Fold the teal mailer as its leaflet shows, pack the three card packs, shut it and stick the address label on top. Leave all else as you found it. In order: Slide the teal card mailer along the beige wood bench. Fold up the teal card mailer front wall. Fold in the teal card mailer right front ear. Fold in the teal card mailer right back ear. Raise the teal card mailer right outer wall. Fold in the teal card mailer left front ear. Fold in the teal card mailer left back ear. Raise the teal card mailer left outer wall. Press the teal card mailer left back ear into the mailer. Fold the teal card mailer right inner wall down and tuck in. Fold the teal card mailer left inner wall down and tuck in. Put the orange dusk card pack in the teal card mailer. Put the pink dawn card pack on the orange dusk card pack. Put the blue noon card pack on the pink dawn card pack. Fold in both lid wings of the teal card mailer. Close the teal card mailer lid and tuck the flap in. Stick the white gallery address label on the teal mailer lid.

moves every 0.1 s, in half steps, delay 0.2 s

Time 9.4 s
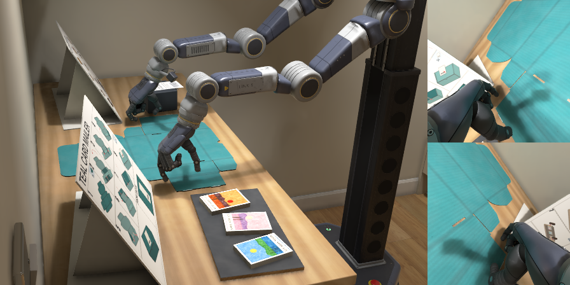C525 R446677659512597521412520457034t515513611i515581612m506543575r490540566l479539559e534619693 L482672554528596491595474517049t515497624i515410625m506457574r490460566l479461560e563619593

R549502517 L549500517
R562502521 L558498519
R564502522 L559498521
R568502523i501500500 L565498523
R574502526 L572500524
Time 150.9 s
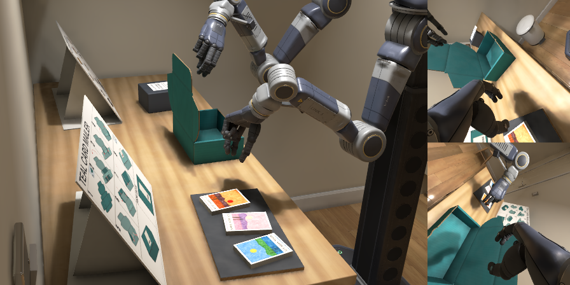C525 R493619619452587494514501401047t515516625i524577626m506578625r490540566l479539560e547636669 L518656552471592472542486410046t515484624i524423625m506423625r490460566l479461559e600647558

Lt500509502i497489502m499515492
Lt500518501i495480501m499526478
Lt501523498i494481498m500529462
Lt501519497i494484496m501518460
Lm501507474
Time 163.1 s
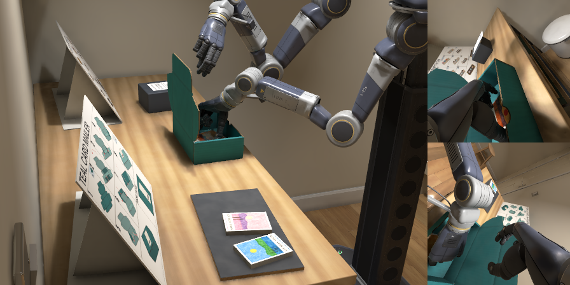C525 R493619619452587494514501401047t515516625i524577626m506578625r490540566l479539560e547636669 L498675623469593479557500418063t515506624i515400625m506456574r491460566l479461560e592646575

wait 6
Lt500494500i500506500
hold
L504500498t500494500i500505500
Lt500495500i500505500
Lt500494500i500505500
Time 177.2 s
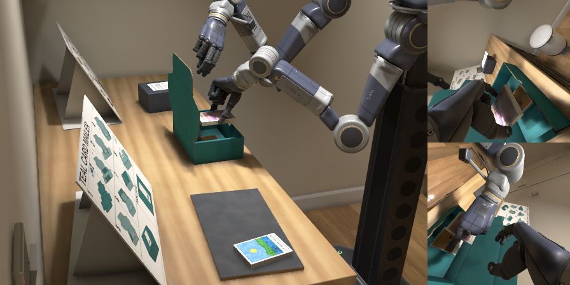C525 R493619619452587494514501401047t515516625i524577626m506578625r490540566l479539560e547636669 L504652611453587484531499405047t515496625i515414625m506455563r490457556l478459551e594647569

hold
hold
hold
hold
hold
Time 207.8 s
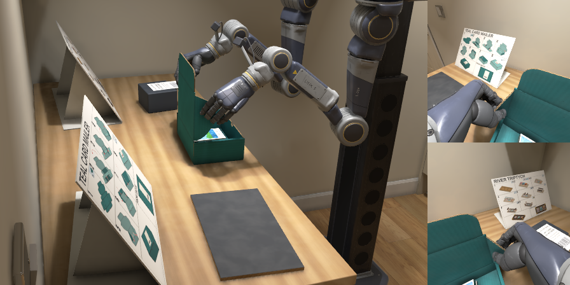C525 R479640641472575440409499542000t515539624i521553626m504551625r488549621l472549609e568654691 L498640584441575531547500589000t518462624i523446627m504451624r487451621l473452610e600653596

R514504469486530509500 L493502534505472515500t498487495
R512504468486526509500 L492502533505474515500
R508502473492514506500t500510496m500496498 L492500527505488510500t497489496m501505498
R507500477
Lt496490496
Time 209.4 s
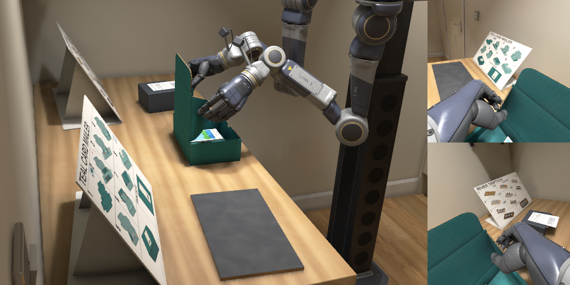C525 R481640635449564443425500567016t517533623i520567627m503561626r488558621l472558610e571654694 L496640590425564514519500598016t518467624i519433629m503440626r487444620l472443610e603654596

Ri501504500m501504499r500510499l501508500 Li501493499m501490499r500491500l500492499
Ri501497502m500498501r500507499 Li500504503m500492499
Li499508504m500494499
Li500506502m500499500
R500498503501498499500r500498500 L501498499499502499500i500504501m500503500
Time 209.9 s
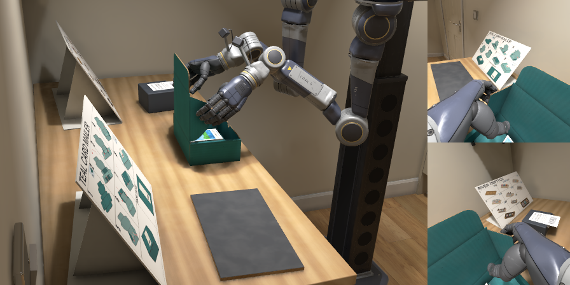C525 R481640635449564443425500566055t515514624i521584624m504583624r488582621l472583610e571654693 L496641590425564515520500598057t515487624i521413623m504417625r487420621l472418609e603654596

R497498516509490492500 L506498487497510489500
R493496529519480488500m500499501 L513496474493520478500i500504500
R491494535522476485500 L514494469491524474500
R491496535523474483500 L512494468490524475500i500501500
R492496530525474487500 L511496470489526477500i500499500
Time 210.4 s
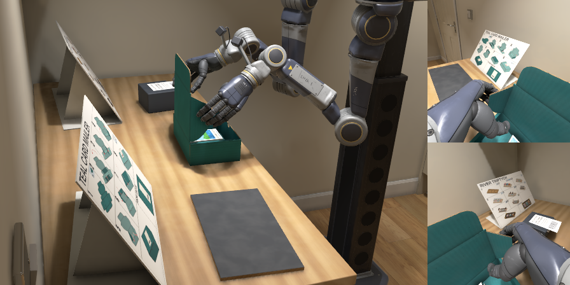C525 R480640638457571444420499560052t515514624i521581625m504581625r488582621l473583610e570654692 L497640587432571519527501596053t515487624i521420626m504419625r487419622l472417609e601654596

R491498525525474493500 L510498474485528478500
R491500519524472497500 L506500478482528481500
R491500516524472500500 L502502483481528485500
R492500515526472501500 L502500483479528487500
R494502513526472501500 L503500484479528487500
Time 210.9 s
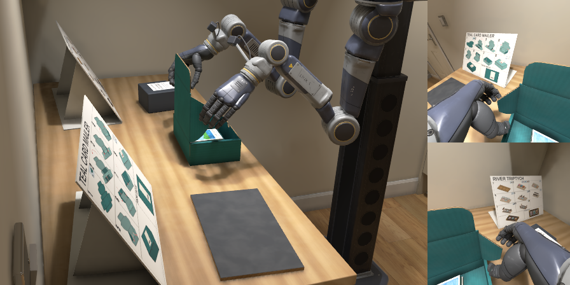C525 R478641646478586454407496537052t515514624i521581625m504580626r488582621l473583610e563653688 L500641580455586523551504586053t515487624i521420625m504419625r487419622l472417609e593653595

R492500512524470503500 L502500486479528487500
R492500512524470503500 L501502484479528487500
R491502510522472506500 L498502487478530491500
R488502508518470510500 L495500488477530498500
R488502508516470515500 L495502488477530501500
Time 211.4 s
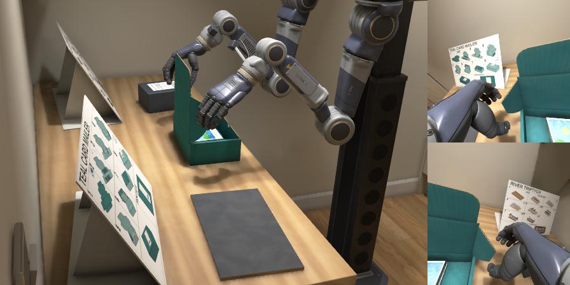C525 R475641650487595471401489508052t515514624i521581625m504580626r488582621l473583610e557652686 L501642575472595515573510567053t515487624i521420625m504419625r487419622l472417609e589652593

R489502506515470516500 L494502489479530503500
R489502503516470515500 L494502489479530503500
R488502505515472513500 L494502489479528503500
R492500503508482509500 L495500493487516502500
hold
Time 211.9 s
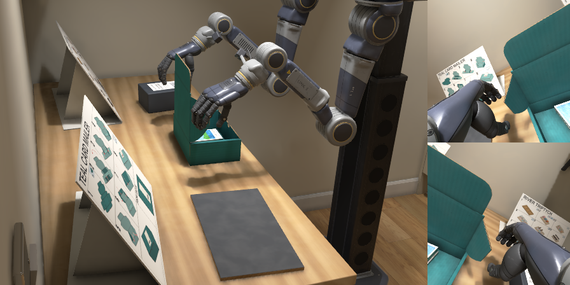C525 R471642652482597483405478477052t515514624i521581625m504580626r488582621l473583610e557652688 L499642571475597502589522539053t515487624i521420625m504419625r487419622l472417609e590652591

R503498500501500501500 L503498500
L503500500500500500500
L503500500
hold
R501500496 L497498500500502500500
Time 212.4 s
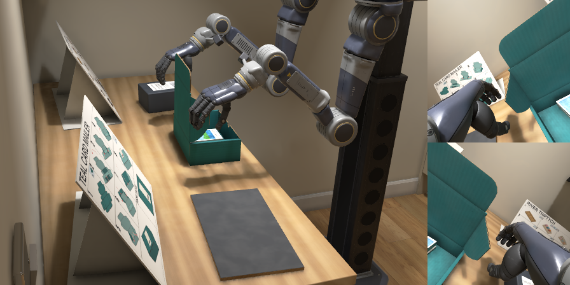C525 R470643652479597486408476468052t515514624i521581625m504580626r488582621l473583610e557652689 L498643569475597499592524531053t515487624i521420625m504419625r487419622l472417609e591652591

R499502475499500501500 L472500502497508500500
R499502451497498503500 L448502507496516502500
R503502446494488497500 L456502528503526503500
R507500456490478491500 L476500545514530502500
R511498470485474487500 L490496542520528499500
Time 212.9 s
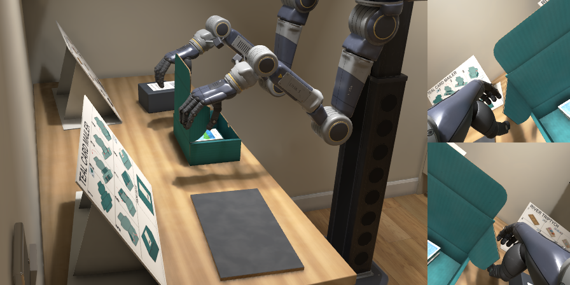C525 R469643647478596485409474468052t515514624i521581625m504580626r488582621l473583610e557652688 L492643570475597499594525525053t515487624i521420625m504419625r487419622l472417609e586651590

R510496477482474484500t501500501 L495496530521526495500
R507496480483476483500 L496496523524526492500t501500500
R505496480485476481500 L495496520525526493500
R506496478486476480500 L494496522525526490500
R507496477489478477500t502502500 L494496524523524486500t502499500
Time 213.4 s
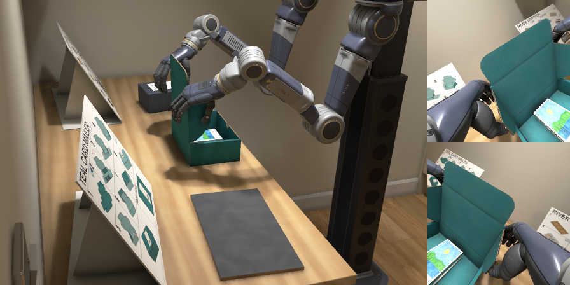C525 R472643636499595468416482449054t514512625i521581625m504580626r488582621l473583610e551650686 L488643581482595525598519501053t514487624i521420625m504419625r487419622l472417609e580648587

R506496478490480475500 L493494523523522483500t503499500
R505496480490482478500t503503500 L493496523520520483500
R505496488494488486500 L497498516512512489500t504498500
Rt504504499 L502498507
Lt504497500
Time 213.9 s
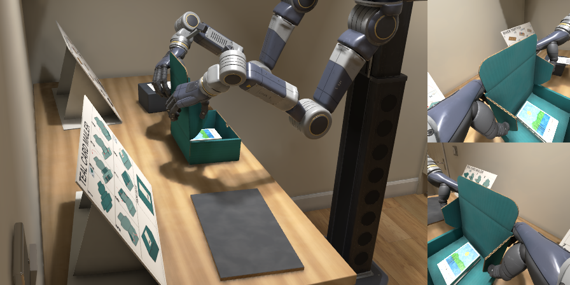C525 R474642630526588461425492434054t513512625i521581625m504580626r488582621l473583610e540645683 L486642587502589546598507482054t513488624i521420625m504419625r487419622l472417609e570642582

hold
Rt504502500 Lt504497500
R501500499
Lt504497501
hold
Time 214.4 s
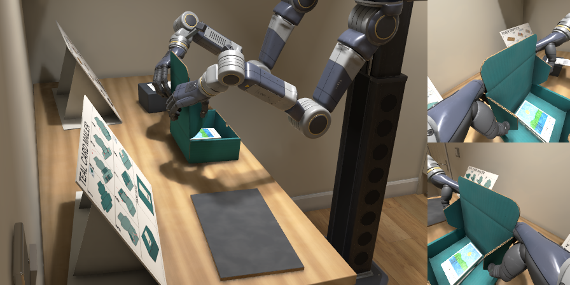C525 R474642630526588461426493434052t515514624i521581625m504580626r488582621l473583610e539645683 L486642588503588547598507482053t514487624i521420625m504419625r487419622l472417609e569642582

Rt504502501
hold
hold
R501498499497504497500t502501500i500497500m500497499r500498500l500499500 L500498503506496500500t502498499i500503500m500502500r500502500l500503500
R501498496494508492500t500500499i500495500m500494500r500495500l500497500 L499500504510492498500t501499499i500505500m500504500r500505500l500505500
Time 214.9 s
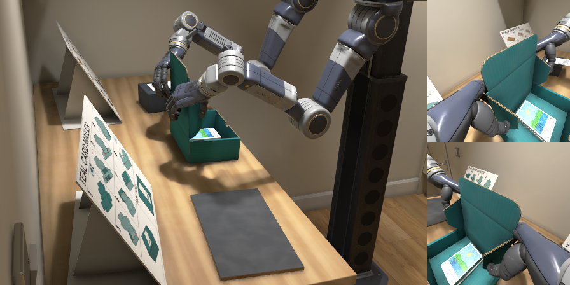C525 R474642630526588461426493434052t516514625i521581625m504580626r488582621l473583610e539645683 L486642588503588547598507482052t515486625i521420625m504419625r487419622l472417609e569642582

R503500494492508491500i500495500 L500500506510492495500t500500499i500505500m500504501r500505500l500505500
R504500496494508492500i500495500m500495500r500495500l500497500 L500498506510492495500t501500500i500505500m500504500r500505500l500505500
R504498496494508492500t501501500i500495500m500494499r500496500l500497500 L499498507511492497500i500505500m500505500r500505500l500505500
R503498494494508492500i500495500m500494500r500496500l500497500 L499500507511492497500i500505500m500505500r500505500l500505500
R503500494494508492500i500501500m500495500r500496500l500497500 L500500506510492495500i500505500m500505500r500505500l500505500
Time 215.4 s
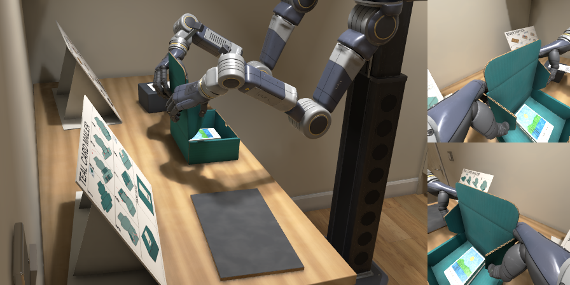C525 R474642629530584454421495439047t514512624i521575625m504574626r488576621l473579610e540645682 L485642589502584554599505489048t513488624i521426625m504424625r487425622l472424609e569642583

R501500496492508491500m500495500r500496500l500497500 L500500506510492495500i500505500m500505500r500505500l500505500
R501498496492508491500m500495500r500496500l500497500 L500498506510492498500i500505500m500505500r500505500l500505500
R503500497494508492500m500495500r500496500l500497500 L500498506510492498500i500505500m500505500r500505500l500505500
R504500496494508492500m500495500r500496500l500496500 L500500506510492495500i500499500m500505500r500505500l500505500
R504500496494508492500t502509500i500496499m500499499r500496500l500492500 L500500506510492495500i500498500m500505500r500505500l500505500
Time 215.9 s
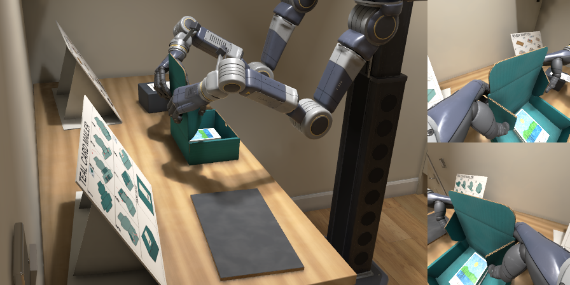C525 R474642627533578447416498445043t513512624i521575625m504565625r488569621l472575610e542646682 L485642590500578563600502496041t513488624i521434626m504432625r487433622l472432609e570643584

Rt503522497i499490498m500498498 Lm500505500r500505500l501505500
Rt504532493i499485497m500495497 L500498503m500505500r500505500l501505500
Ri499487497m500492497 Lt502499500m500505500r500505500l500505500
Rt501512497i500490498m501487497r500497500l500497500 Lm500505500r500505500l500505500
Rt499502500i500492499m501489498r500492500l500493500 Lt501494500i500502500m500500499r500501500l500499500
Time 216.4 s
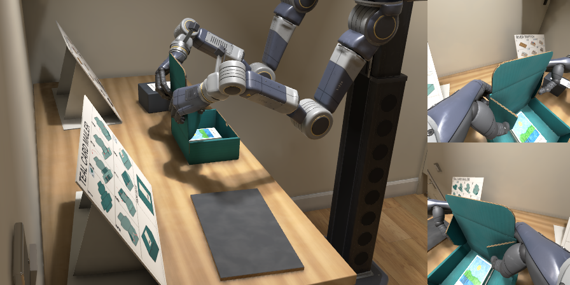C525 R475642626534575443414500449014t516534621i520564623m504561624r488565621l472566610e543646682 L484642592500575567600500501038t514488624i521432626m504439625r487441622l473440609e571644585

Rt499502500i500493499m500491498r500492500l500492500 Lt502481498i500507498m500502498r500499500l500498500
Rt499506499i500493499m500491498r500493500l500493499 Lt503469494i500513496m500505497
Rt499508498i500493498r500495500l500495499 Lt504466492i499515495m500510496
Rt498510497i500493498m501492497r500496500l500496500 Lt502478494i499513496m500511495
Rt498512497i500492498m500491496r500496500l500497500 Lt500491498i500511497m501511496r500505500l500505500
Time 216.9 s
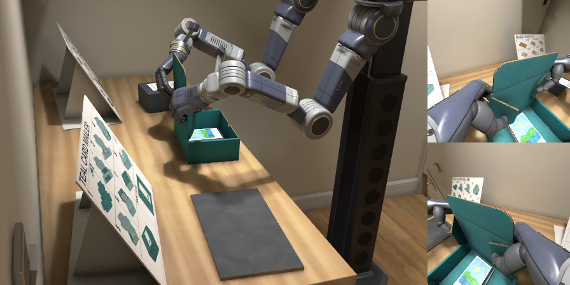C525 R475642626534575443414500449005t516535622i520557623m504553624r488556621l472557609e543646682 L484642592500575567600500501016t515472622i521439624m504442625r487443622l472440609e571644585

Rt498515496i500492498m500490496 Lt499494498i500510497m501510497r500506500l500506500
Rt499520493i500490496m501489495 Lt499495499i500508498m501508498
R500498503t499522491i499489495 Lt499491498i499509498m500509498r500505500l501505500
Rt499524491i499487495m501486494r500497500l501497500 L503496500i499509497
Rt498520492i499489496m499487494 Lt499488497i500510497m500509497r500504500l500504500
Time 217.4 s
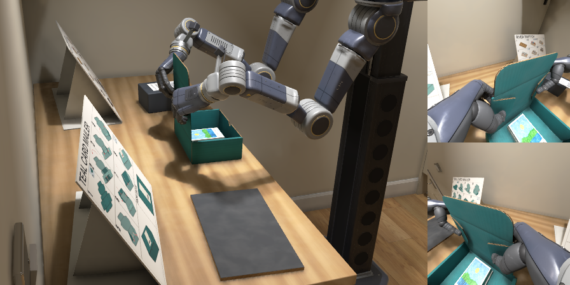C525 R475642626534575443414500449004t516535623i521555624m504552625r488551621l472554609e543646682 L484642592500575567600500501003t516465622i521446623m505450623r487448622l472446609e571644585

R501500501t497516494i500491497 L503498500t499486496i500511497m501510496
Rt498519493i500489496
Rt497517494i500491497 Lt498484495i499511496m500510495
Rt497520492i499490496 Li499509496
Rt498524491i499489495m499487493
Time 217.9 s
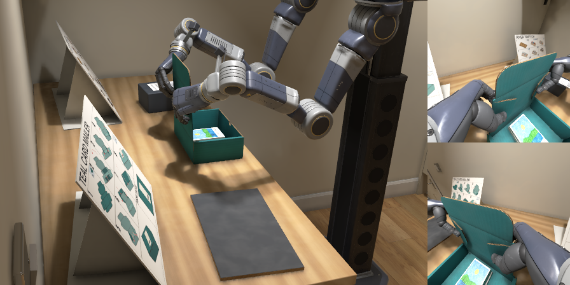C525 R474642626534575443414500449004t516534623i521554624m506551626r488549622l473551609e543646682 L484642591499575567600500501002t516468624i521450624m508452625r487453622l472451609e571644585

Rt498525490i499488495
hold
Rt496522491i499491496 L501498501t497481494
Rt496525489i499490495m496486492
hold
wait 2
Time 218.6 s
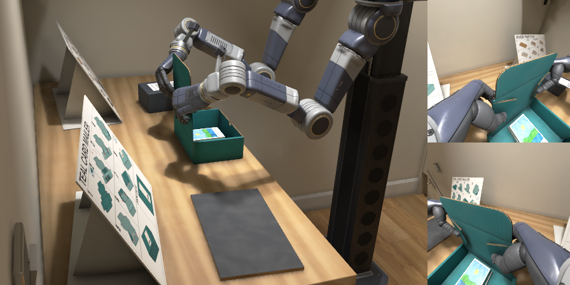C525 R474642626534575443414500449003t516534623i521554624m507551626r488548621l473551609e543646682 L484642591499575567600500501002t516468624i521450624m508453625r487453622l472451609e571644585

hold
R501498501 L501496501
hold
R503500500t496521492i499490496r500499500 L501498501i500507497m498510494
R503500500t494515494i499493497m498488493 L501500501
hold
Rt495519493i499492497m500487493r501496498 Li499508497m502507497
Rt497522492i500490496
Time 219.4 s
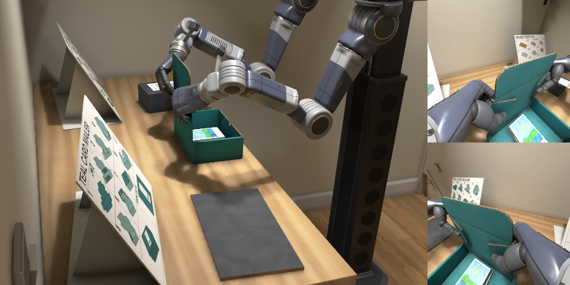C525 R475641626534575443414500449004t514534623i521554624m502551626r487548622l473551609e543646682 L484642592499575567600500501002t515468624i522449624m503454625r487453622l472451609e571644585

Rt498525490i500489495m502487492
Rm498486491 Lt497479492i499509496m502508495
R502500507503496505500t497513496i499495498m498492496r500499499 L504500496493502502500t498489497i499505498m501504498
R498498517514490515500t500499500i499500500m504500500r500501500 L508498485482510505500t500501500i499500500m499500500
R495498530524490521500t500498500i499501500m505502501r500502500l500502500 L510496474471512506500t500502500i500499500m500499500r500498500l500498500
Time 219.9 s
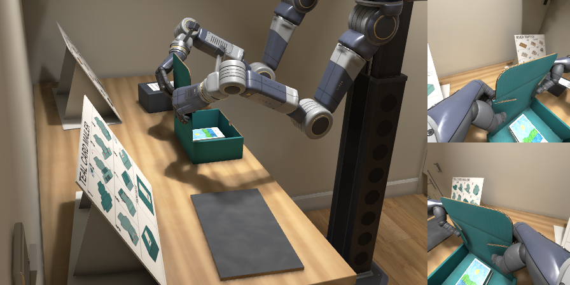C525 R475642626534575443414500448003t515533624i522553624m503550625r488547621l473551609e543646682 L484642592500575566600500501002t515468624i522450625m503454625r487453622l472451609e571644585

R492496539527494521500t499497500i500502500m503503500r500503500l500503500 L511494467466506505500t499503500i500498500m500497500r500497500l500497500
R492490539527500521500t499497500i500503500m502504500r500504500l500505500 L512492468466502505500t499503500i501496500m500496500r500495500l500496500
R494482537528506520500t499494500i500508500m501512500r500507500l500508500 L512492468466500502500t500506500i500490500m499488500r500488500l500488500
R496460531528514514500t500485500i500517501m502522501r500524501l499519501 L504494474472506502500t500514500i500486500m499474502r499478500l500478500
R495428520525522509500i500514501m499517501r500521501l500522501 L491498486482520502500t500515500i499484500m500480500r500476500l500479500
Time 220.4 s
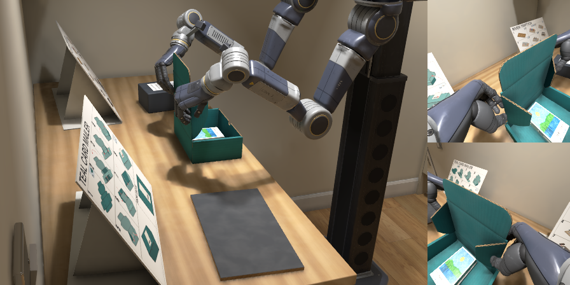C525 R472641635521591463417496444013t515528624i521557624m509555626r488551621l473555609e540645683 L487641583499590543600504494010t515472624i522446625m503450625r487449622l472447609e570643582

R497406506520524507500t500493500i499512500m497512499 L480500495487530502500t500509500i500484500m502488499r500484500l500487500
R501398493519524506500i499506500m497505498r500509500l501509499 L477500498490534502500t500501500m502493499r501492500l501491500
R508406483517520505500m497504499 L479500500492532500500
R512422478514512505500m498502500 L483500501494526500500m500496500
R511432475512508505500e455448478 L486500501494524500500
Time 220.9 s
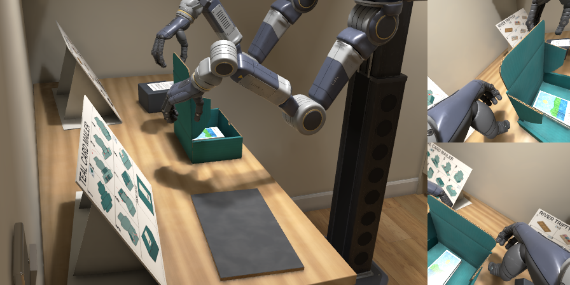C525 R471619638507598480407499462045t515516624i521576625m506576625r488575622l473579610e528637678 L482641579506596527596503471046t515485624i521424625m504425625r487423622l472422610e564638578

R516442458510508507500m499500500e455448497 L486500501493526502500
R522458434510506509500e465454491 L483502501493528502500
R528474415508504512500e486466471 L485508505493532502500
R533488403506502514500 L489516512496534502500
R536496400505500515500 L494520516497534503500
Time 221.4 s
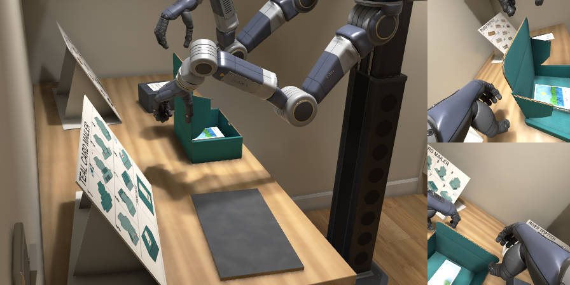C525 R475604625499600491405497470046t515516624i521577625m504577625r488578622l473580609e516622672 L478642579511598519585501447046t515484624i521423625m504423625r488422622l473420610e557630574

R536500403504500517500 L498524520497534503500
R528500426502500513500 L498526523499534501500
R514500467 L498528523499534501500
L498528523499534501500
L500528524499536501500
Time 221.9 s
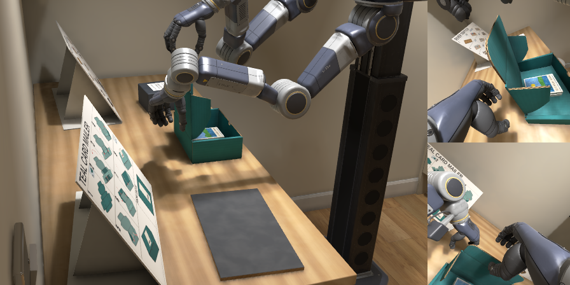C525 R482603601486599496406486470046t515516624i521577625m504577625r488578622l473580609e519617660 L476649583515598512562500422046t515484624i521423625m504423625r488422622l473420610e552625573

L500528524499536501500
L498528523500534503500
R503498503 L499520516500526503500
L502508507499512501500
L503500503
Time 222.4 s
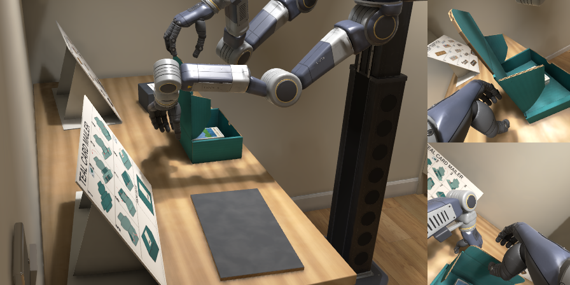C525 R482603601487599495406486470046t515516624i521577625m504577625r488578622l473580609e519617659 L475657589517598507535500406046t515484624i521423625m504423625r488422622l473420610e546618575

L503498503
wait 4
R500498503
hold
hold
hold
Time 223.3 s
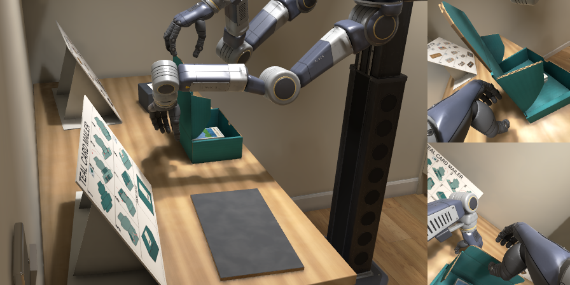C525 R482603602487599496406486470046t515516624i521577625m504577625r488578622l473580609e519617660 L475658589516599505530500405046t515484624i521423625m504423625r488422622l473420610e545616575

R502510504t500505500i500495500m500495500r500495500l500495500 L506506508t500508500i500492500m500491500r500491500l500492500
R502520507 L509514516500498500500t500513500i500487500m500486500r500486500l500490499
R502524507t500505500i500495500m500495500r500495500l500495500 L511518521
R502524507500498500500t500504500i500495500m500495500r500495500l500495500 L510516519l500495498
R502524507t500504500i500495500m500495500r500495500l500495500 L511516518
R503524505i500495500m500495500r500495500l500495500 L511516518500498500500
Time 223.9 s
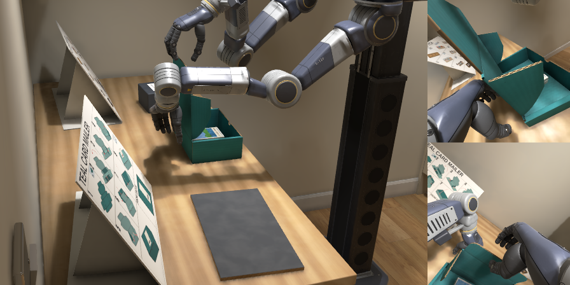C525 R482607602487599496406486470036t515521624i521572625m504572625r488573622l473575609e520620661 L476661592516598505531500405069t515495624i522411625m504411625r488410622l473412610e547620576

R503522505t500504500i500495500m500495500r500495500l500495500 L512516516
R502522507500498500500t500504500i500495500m500495500r500495500l500495500 L511514515
R502524507t500504500i500495500m500495500r500494500l500495500 L511508512
R502522507t500504500i500495500m500494500r500494500l500495500 L512504508
R502512504t500504500i500495500m500494500r500494500l500495500 L512502505
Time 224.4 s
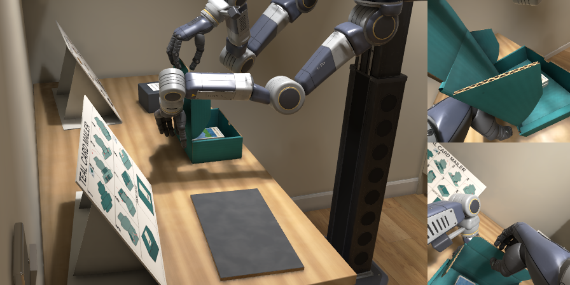C525 R482614604487599495406486469023t515526624i521564625m504564626r488565622l473567609e523625665 L478666596516598506532500405073t515497624i522410625m504409625r488409622l473410609e550624578

Rt500504500i500494500m500494500r500494500l500495500 L509500502
Rt500504500i500494500m500494500r500494500l500495500
Rt500505500i500494500m500494500r500494500l500495500
R506500503499500504500t500505500i500494500m500495500l500495500
R507500504496500510500t500505500l500496500
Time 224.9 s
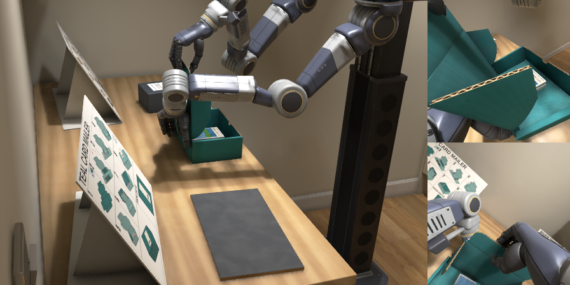C525 R482617604487599495406486468009t515532624i521556626m504555626r488555622l472559609e524628666 L480666598516598506532500405073t515497624i522410625m504409625r488409622l473410609e552627579

R512502505495500517500t500505500l500497500
R517506508493500523500t500504499i500496499m500498499r500495500l500494500
R522508509489500530500t501510496i499492497m500496498
R522512509488500535500t502517493i499489495m500494496r500496498l501498499e535546548
R520516507489500536500t502519492m501495497r500496498l502498499
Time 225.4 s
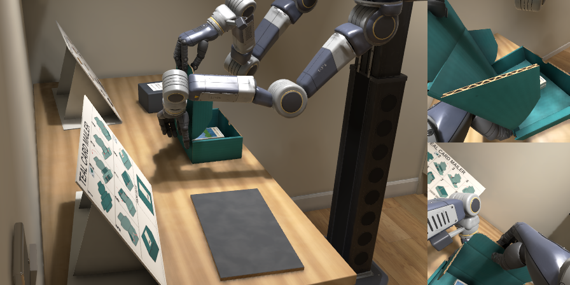C525 R483617605475596491409473469000t515536625i521552626m504551626r488551622l472553610e527633670 L480666597516598506532500405073t515497624i522410625m504409625r488409622l473410609e552627579

R519518509488500535500m501496498
R517522508488502535500t501518493
R516526506488502535500t501517494
R515530508488502535500r502495498
R510536507488502535500
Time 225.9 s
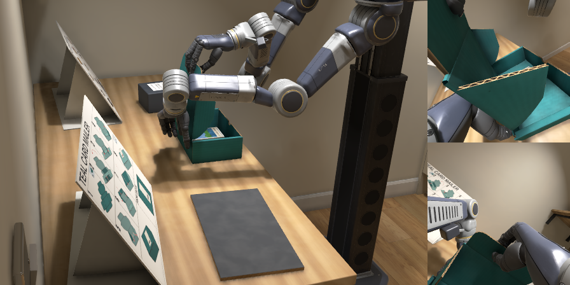C525 R488618606444580481424441473000t515537623i521550625m504550625r486550623l472553610e539645683 L481666598516598506532500405073t515497624i522410625m504409625r488409622l473410609e551626579

R506540505486502533500
R504542504486502533500
R503542503486502533500 Li500499501
R503540503486502533500
R500538503488500535500i499489496r501495498l499500500 L501498501
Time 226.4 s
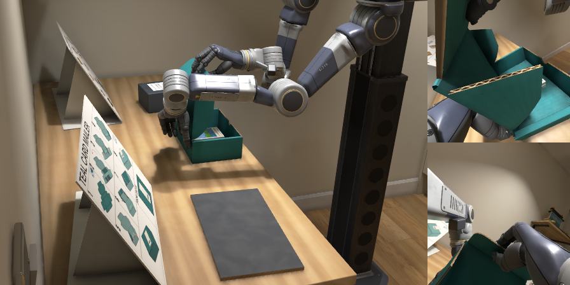C525 R491622608420553473450415482000t516538623i521551625m504551625r487551623l473551610e561653696 L481666598516598506532500405073t515497624i521410625m504409625r488409622l473410609e551626579

R499536501488500535500l499500500
R497536500488500532500
R496536499488500532500
R493536499489500533500
R491536498489498530500 Li500501499
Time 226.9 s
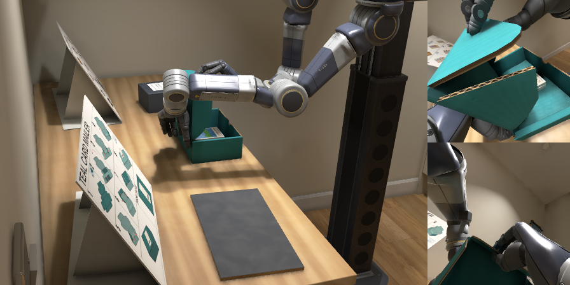C525 R492627608407520469482402493000t515537624i521551626m504552626r487551623l472549609e571654699 L481666598516599506532500405073t515497624i521409626m504409625r488409622l473410609e551626579

R493528499492498517500
R496518499500500500500
R500506500506500481500
R503496503511500467500 Li500499500
R503490503512500460500
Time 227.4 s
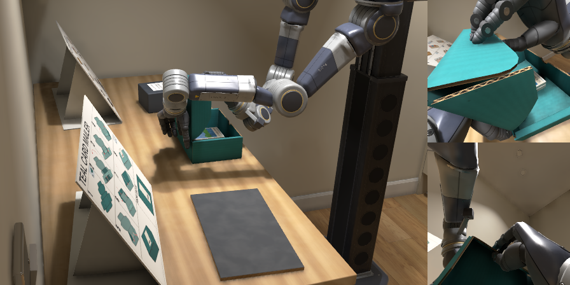C525 R491630607405495468505400501000t515538624i521552626m504553626r487552624l472549609e563653697 L480666598516598506532500405073t515497624i521410625m504409625r488409622l473410609e551626579

R501488501512500463500
R501494501507498477500
hold
R500506500501500496500
hold
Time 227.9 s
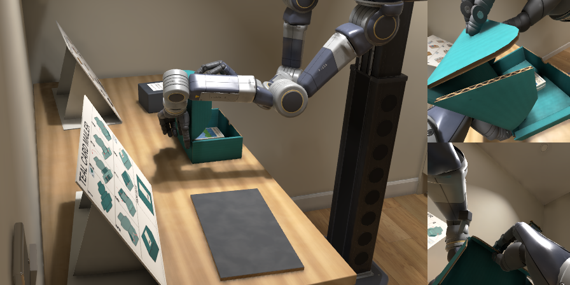C525 R492627608408522468479402492000t515538624i521552626m504552626r487551623l472549609e571654699 L481666598516598506532500405073t515497624i521409625m504409625r488409622l473410609e551627579

hold
R497496500505502483500t501513495i499491496m500495497r500496498
R494484500510502468500t500504499i500497499m500498499r500499499
R493480502511500464500t500499500i500501500m500501500r500501500l500501500
R492480500511500464500t500498500i500503500m500503500r500503500l500503500
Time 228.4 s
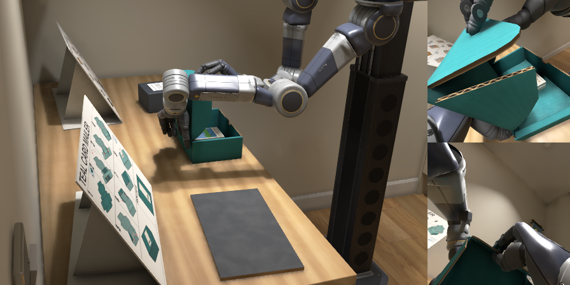C525 R491626608409528469474404491000t515537624i521551626m504552626r487551623l472549609e571654699 L481666598516598506532500405073t515497624i521409625m504409625r488409622l473410609e551627579

R490480499512500465500t500497499i500504500m500504500r500504500l500504500
R493484496512498465500t500496500i500505500m500505500r501505500l500505500
R497498497510498471500t500489500i500515500m500511499r501515499l499515500
R497514497507500477500t500481501i499517500m500515500r500524500l499521500e464490486
R494520500507500480500t500476501i499519500m500525500r500525499l500526501e470490489
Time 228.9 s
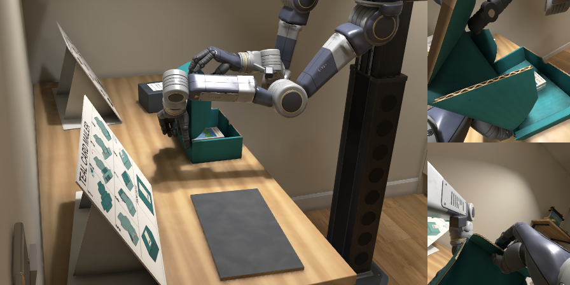C525 R489622607424559474444419481007t515534624i521556626m504556626r487555623l472553609e557652694 L480666598516598506532500405073t515497624i521409625m504409625r488409622l473410609e551627579

R494522500507500480500t500473500i500524499m500527500r500524499l501527498
R494522500507500480500t500482499i500522499m500519500r500516499l501521497
R494520500506500481500t500492499m500512499r500511499
R506516503506500484500m500505500
R519510506505500486500i500501500r500502500
